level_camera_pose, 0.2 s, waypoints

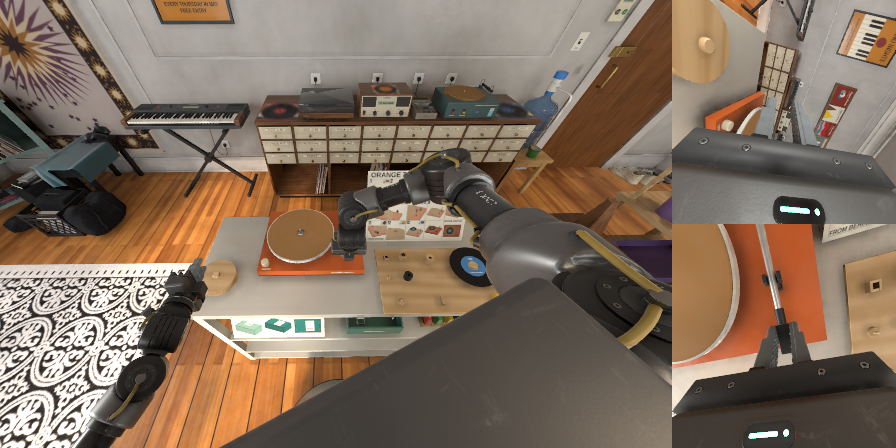R 40 685 453, -1 95 32, 100 0 1, 17. L -405 584 343, -13 25 96, -4 -97 25, 22. Base. Head -24 49. Camera 790, 0 75 66, 100 0 0
R510671363499595532600500501017 L399646336487525596496403525022 B500500500 E500500

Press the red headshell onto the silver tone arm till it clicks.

R510671364500595532600500501030
